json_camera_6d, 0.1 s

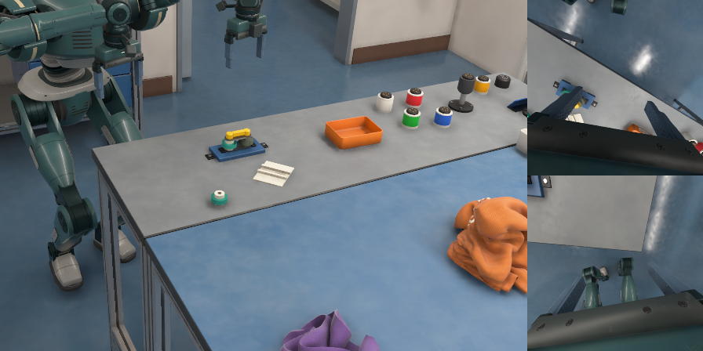R -378 -232 1781, -7 84 54, -69 35 -63, 110. L -53 -330 1905, -7 84 54, 69 -35 63, 110. Base. Camera 954, 7 -84 -54
{"right": {"position": [-0.378, -0.232, 1.781], "rotation": [0.718, 0.416, -0.559, -0.693, 0.349, -0.631], "gripper": 0.110}, "left": {"position": [-0.053, -0.330, 1.905], "rotation": [-0.719, -0.415, 0.557, 0.692, -0.349, 0.632], "gripper": 0.110}, "base": [0.000, 0.000, 0.000]}

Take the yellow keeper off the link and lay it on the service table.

{"right": {"position": [-0.378, -0.232, 1.781], "rotation": [0.718, 0.417, -0.558, -0.693, 0.349, -0.631], "gripper": 0.110}, "left": {"position": [-0.052, -0.329, 1.905], "rotation": [-0.719, -0.416, 0.557, 0.692, -0.350, 0.632], "gripper": 0.110}, "base": [0.031, 0.000, -0.107]}
